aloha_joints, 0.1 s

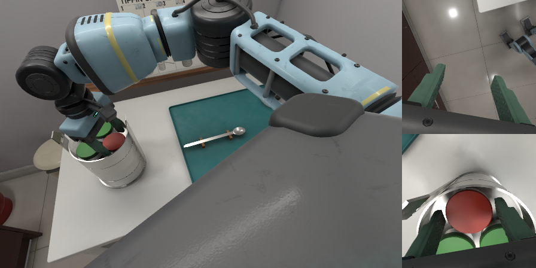R joints 119 9 -101 78 100 -88 -153, 514 -29 174, -9 -10 -99, -65 76 -2, 67. L joints 122 73 -74 126 -74 107 8, 368 339 318, 0 0 -100, -74 -67 0, 62. Torso joints 429. Base. Head -39 54. Camera 159 -46 568, 46 -37 -81, -63 -78 0
[2.133, 1.274, -1.300, 2.193, -1.290, 1.874, 0.136, 0.57, 2.083, 0.163, -1.771, 1.361, 1.743, -1.540, -2.669, 0.61, 0.429, 0.000, 0.000, 0.000, -0.680, 0.943]

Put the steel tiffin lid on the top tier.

[2.133, 1.275, -1.300, 2.194, -1.290, 1.874, 0.136, 0.57, 2.100, 0.166, -1.756, 1.364, 1.755, -1.562, -2.668, 0.67, 0.429, 0.000, 0.000, 0.000, -0.679, 0.943]
